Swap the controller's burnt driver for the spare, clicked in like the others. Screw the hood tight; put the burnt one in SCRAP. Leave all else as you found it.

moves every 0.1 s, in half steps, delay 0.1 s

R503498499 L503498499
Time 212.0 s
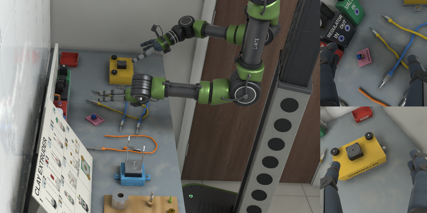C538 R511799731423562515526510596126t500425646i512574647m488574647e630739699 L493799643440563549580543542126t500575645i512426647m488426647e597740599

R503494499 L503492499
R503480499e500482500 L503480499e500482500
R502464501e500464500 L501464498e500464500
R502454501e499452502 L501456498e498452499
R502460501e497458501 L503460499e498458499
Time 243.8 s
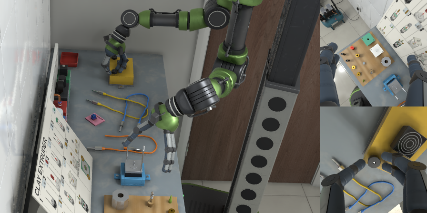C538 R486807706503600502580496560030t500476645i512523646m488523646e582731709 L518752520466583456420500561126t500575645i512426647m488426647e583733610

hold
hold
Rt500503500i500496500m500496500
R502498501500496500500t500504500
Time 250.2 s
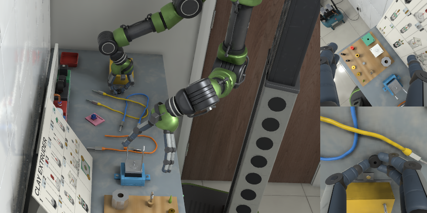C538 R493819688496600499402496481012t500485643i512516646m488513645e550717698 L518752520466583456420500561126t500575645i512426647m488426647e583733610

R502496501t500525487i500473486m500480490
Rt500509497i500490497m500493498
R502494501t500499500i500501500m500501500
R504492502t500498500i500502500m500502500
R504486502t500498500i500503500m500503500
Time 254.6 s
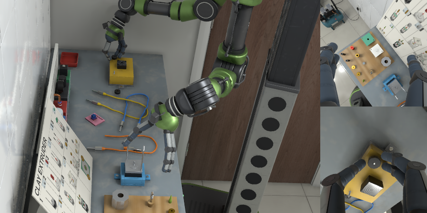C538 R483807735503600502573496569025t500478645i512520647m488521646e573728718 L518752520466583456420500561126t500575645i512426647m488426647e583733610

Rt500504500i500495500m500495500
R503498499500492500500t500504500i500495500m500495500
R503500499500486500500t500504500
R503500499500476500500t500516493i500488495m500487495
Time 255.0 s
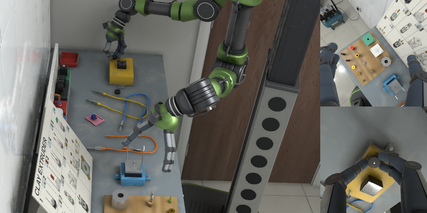C538 R483807735502600503570497571018t500481646i512516647m488517647e574728718 L518752520466583456420500561126t500575645i512426647m488426647e583733610

R503500499500464500500t500532481i500475487m500475487
R503498499500448500500t500537474i500470483m500470483
R503496499500430500500t500534478i500472485m500472485
R503496499500404500500t500535476i500469483m500470484
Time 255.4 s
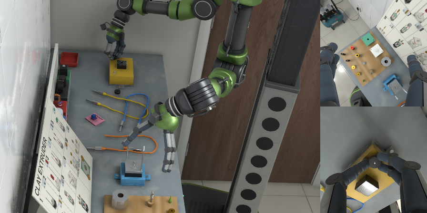C538 R484808734501600504547496588013t500485643i512515646m488514645e570727719 L518753520466583456420500561126t500575645i512426647m488426647e583733610

R503496499500378500500t500537474i500467481m500468482
R504494500498360499500t500538473i500466480
R504494500498350499500
R504494502498348499500
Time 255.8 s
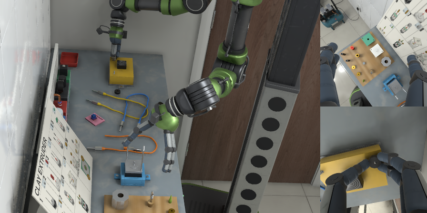C538 R484808734498600504477495597012t500485643i512515646m488514645e559721723 L518752520466583456420500561126t500575645i512426647m488426647e583733610

R504494502498348499500
R504494502498348499500
R504494502499346497500
R503494504499346497500
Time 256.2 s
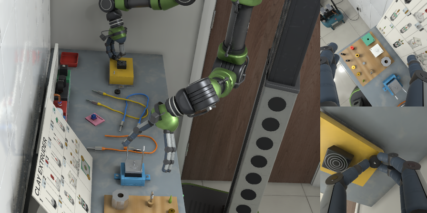C538 R484808735496600502419495559012t500485643i512515646m488514645e548715723 L518752520466583456421500561126t500575645i512426647m488426647e583733610

R503494504500346496500
R501494503502346496500
R501494503501346498500
R501494503501346498500
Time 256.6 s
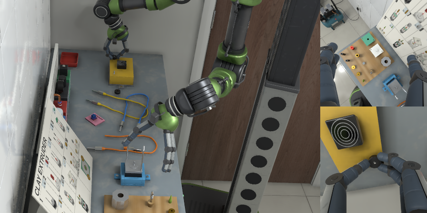C538 R484808735496600498402496482012t500485643i512515646m488514645e546714718 L518752521466583456420500561126t500575645i512426647m488426647e583733610

R501494503503346499500
R499494502503346499500
R499494502503346499500
R499494502503346499500
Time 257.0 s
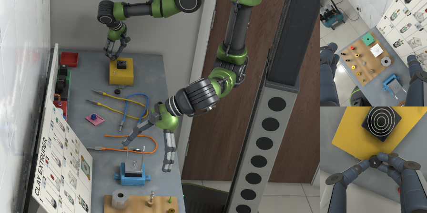C538 R484808736499600495454495412012t500485643i512515646m488514645e556721713 L518752521466583456420500561126t500575645i512426647m488426647e583733610

R500494500504344502500
R498494499504344502500
R499494497504344502500
R501494498504346502500
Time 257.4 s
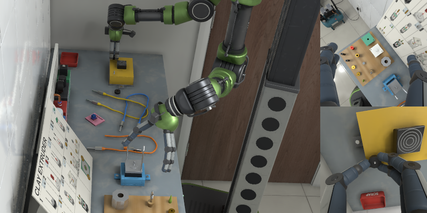C538 R483807735503600496533495406012t500485643i512515646m488514645e569727711 L518752521466583456420500561126t500575645i512426647m488426647e583733610

R501494498503350504500
R502494496502368505500
R504496497502392505500
R503496499502428505500
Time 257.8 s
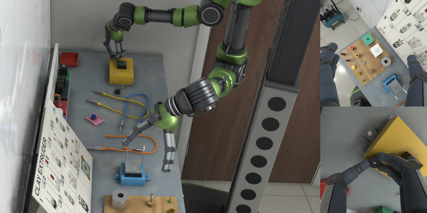C538 R483807735505600498582495443012t500485643i512515646m488514645e578730712 L518752521466583456420500561126t500575645i512426647m488426647e583733610

hold
hold
Rt500537474i500465479m500468481
hold
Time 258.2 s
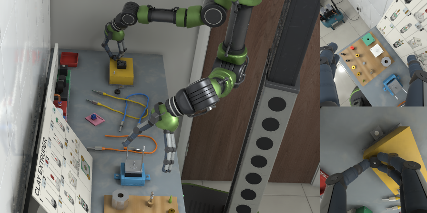C538 R483807735504600499591496458012t500485643i512515646m488514645e580731712 L518752520466583456420500561126t500575645i512426647m488426647e583733610

hold
R504494500499502502500t500530482i500473485m500475487
R504490502500510500500t500511496i500490497m500491497
R504486502500532500500t500499500i500501500m500501500
R504484502500558500500t500499500i500502500m500502500
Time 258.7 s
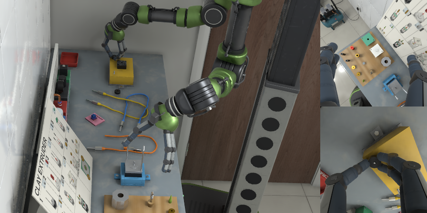C538 R483807735504600499590496456014t500483644i512515646m488515646e580731712 L518753520466583456420500561126t500575645i512426647m488426647e583733610

R503484504502594501500t500498500i500504500m500503500
R503486504502624501500t500498499i500504500m500503499
R503492504502644501500
R500494504502654501500m500502500
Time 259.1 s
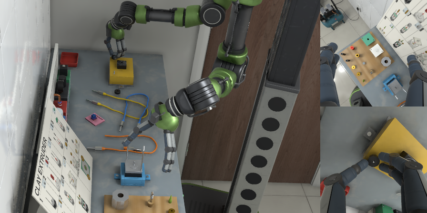C538 R484805735504600497559495419021t500480644i512519646m488518646e575729711 L518752520466583456420500561126t500575645i512426647m488426647e583733610

R501496503504656502500t500498501i500503500m500503501
R501496503504658502500t500498501i500503500m500504501
R504496502503658499500t500497502
R506496501501658498500
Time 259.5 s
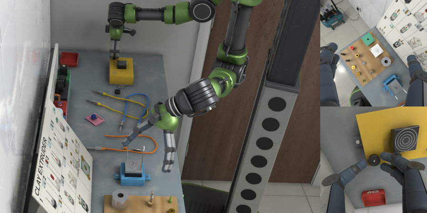C538 R484805735499600496480496402026t500478644i512522646m488521646e562724712 L518753520466583456420500561126t500575645i512426647m488426647e583733610

R506498501501658498500t500498501
R507498499501656498500
R505498498501656498500
R505496498499656497500
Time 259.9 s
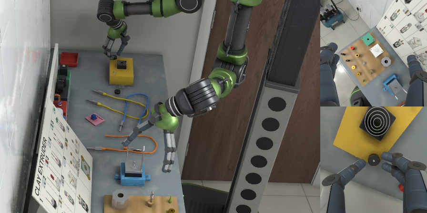C538 R484805735496600498414496449029t500476645i512523646m488523646e550717716 L518752520466583456420500561126t500575645i512426647m488426647e583733610

R505496498499658497500
R504496500499658497500
R504498497498658499500
R501498498498658499500
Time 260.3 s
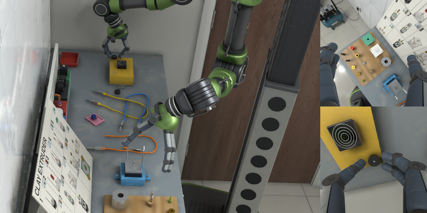C538 R484805735496600502408496540029t500476645i512523646m488523646e547714722 L518752520466583456420500561126t500575645i512426647m488426647e583733610

R502498496498658499500
R502498496498656499500
R502498496497656501500
R501498498497656501500
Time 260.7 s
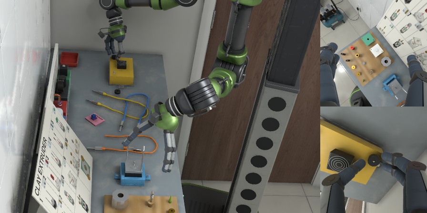C538 R484805735498600504458495591029t500476645i512523646m488523646e556720723 L518752520466583456420500561126t500575645i512426647m488426647e583733610

R501500498497658501500
R500504500497654501500
R502508501497636501500
R502512501499612502500
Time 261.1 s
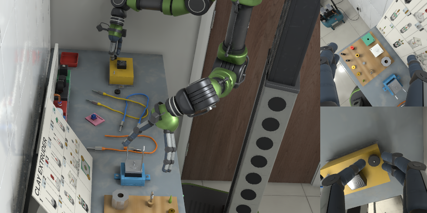C538 R483806735502600504547496588029t500476645i512523646m488523646e569726720 L518752520466583456420500561126t500575645i512426647m488426647e583733610

R502508501499574502500
hold
hold
hold
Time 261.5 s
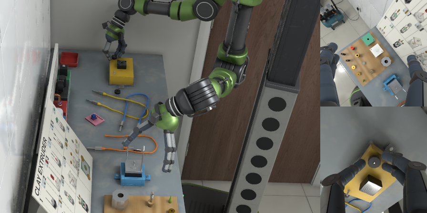C538 R483807735503600502572497569029t500476645i512523646m488523646e574728718 L518752520466583456420500561126t500575645i512426647m488426647e583733610

hold
R503500499
Rt500504500i500497500m500497500
Rt500505500i500496500m500496500
R503500499500498500500t500505500
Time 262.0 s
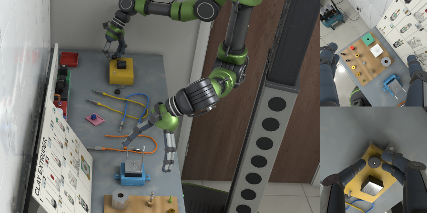C538 R483807735502600503573497569025t500479645i512521646m488521646e574728718 L518752520466583456420500561126t500575645i512426647m488426647e583733610

R502500501500494500500t500505500i500496500m500496500
R502500501500486500500i500496500m500496500
R502498501500466500500t500505498i500497499m500497499
R503498499500440500500t500520490i500486494m500486494
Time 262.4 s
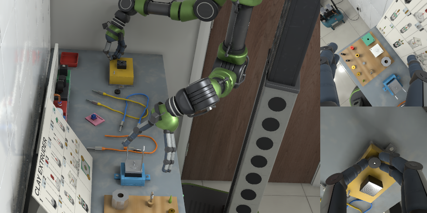C538 R483807735502600503565496576018t500482645i512517646m488517646e573728718 L518752520466583456420500561126t500575645i512426647m488426647e583733610

R504498497500406500500t500532481i500476489m500476489
R505498498500376500500t500533479i500475488m500475488
R505496498500356500500t500537475i500471485m500471485
R507496499498348499500t500537474i500471484m500469483
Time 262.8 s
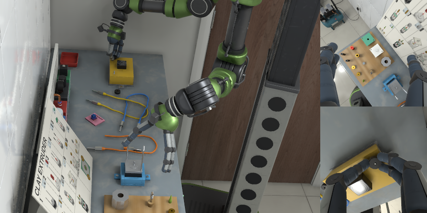C538 R483808734500600505518495598013t500485643i512515645m488516645e564724721 L518753520466583456420500561126t500575645i512426647m488426647e583733610

R508494502496344498500t500537473i500470483m500468482
R507494504496344498500
R507494504496342498500
R504494504499342497500
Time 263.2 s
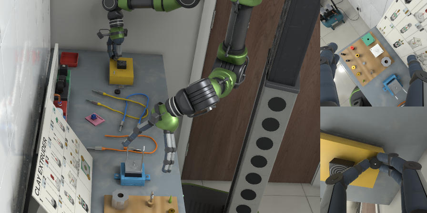C538 R484808734497600503440496580012t500486643i512515645m488516645e551717723 L518753520466583456420500561126t500575645i512426647m488426647e583733610

R504494504499342497500
R504494506501342498500
R502494505501342498500
R502494505501342498500
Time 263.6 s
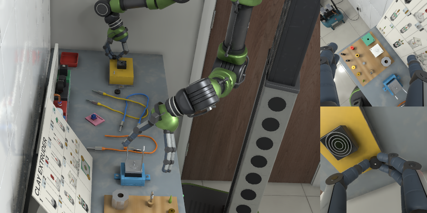C538 R485808735495600499401495510012t500486643i512515645m488516645e546713720 L518752520466583456421500561126t500575645i512426647m488426647e583733610

R500494504502342496500
R499494506503342499500
R498494504503342499500
R496494503503342499500t500537474i500470483m500467481
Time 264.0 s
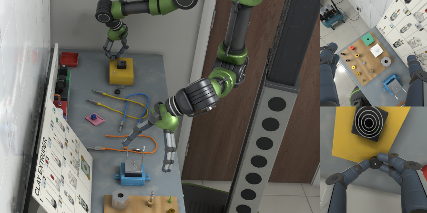C538 R484808735497600496426495433012t500486643i512515645m488516645e553719715 L518752521466583456421500561126t500575645i512426647m488426647e583733610

R496494503504342500500
R496494500504342500500
R496494500504340502500
R496494498504340502500
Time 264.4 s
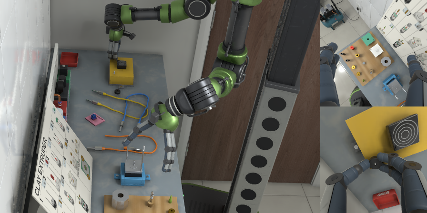C538 R484808736501600495499495400012t500486643i512514645m488516645e565726712 L518752521466583456420500561126t500575645i512426647m488426647e583733610

R497494496503342504500
R498494495503348504500
R500494496503366504500
R500494496503388504500
